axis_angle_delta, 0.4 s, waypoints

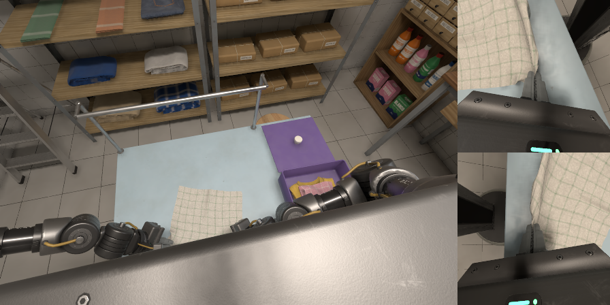R 204 -47 22, 12 43 -90, 93 27 26, 2. L 243 171 22, -3 -45 -89, -78 57 -26, 2. Base. Head -12 60. Camera 115 -14 796, 49 -10 -87, -21 -98 0

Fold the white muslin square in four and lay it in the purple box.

right position: -0.3 0.0 -0.3; rotation: -0.93 0.36 0.07 0.1; gripper: 0.4
left position: -0.3 0.1 -0.3; rotation: 0.88 -0.46 0.12 0.1; gripper: 0.5
base: 0.0 0.0 0.0
head: -0.1 -0.1
